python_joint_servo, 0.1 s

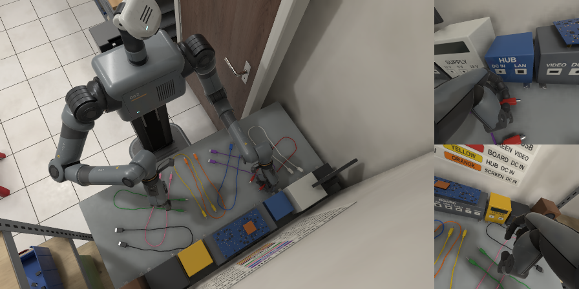R joints 11 43 -15 136 -154 100 -112, 437 -138 200, 1 21 -98, 91 -41 -7, 13, tips 17 26 108, 26 66 109, 6 44 75, -13 40 67. L joints 5 14 -5 92 10 -58 44, 594 274 13, 10 -38 -92, -88 -46 10, 0, tips 17 -34 108, 25 -56 110, 6 -44 66, -13 -41 58. Torso joints 771. Base. Camera 674 -149 1342, -26 25 -93, 53 84 7
right.servo_j([0.192, 0.755, -0.259, 2.378, -2.692, 1.746, -1.952])
right.gripper.move(0.013)
right.move_thumb(0.017, 0.026, 0.108)
right.move_index(0.026, 0.066, 0.109)
right.move_middle(0.006, 0.044, 0.075)
right.move_ring(-0.013, 0.040, 0.067)
left.servo_j([0.090, 0.237, -0.095, 1.609, 0.179, -1.021, 0.776])
left.gripper.move(0.000)
left.move_thumb(0.017, -0.034, 0.108)
left.move_index(0.025, -0.056, 0.110)
left.move_middle(0.006, -0.044, 0.066)
left.move_ring(-0.013, -0.041, 0.058)
torso.move(0.771)
base.move(0.000, 0.000, 0.000)

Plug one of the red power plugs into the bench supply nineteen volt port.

right.servo_j([0.191, 0.756, -0.258, 2.379, -2.691, 1.746, -1.952])
left.servo_j([0.076, 0.212, -0.107, 1.666, 0.037, -1.085, 0.971])
left.move_thumb(0.022, -0.061, 0.090)
left.move_index(0.023, -0.031, 0.088)
left.move_middle(0.006, -0.045, 0.064)
left.move_ring(-0.013, -0.041, 0.057)
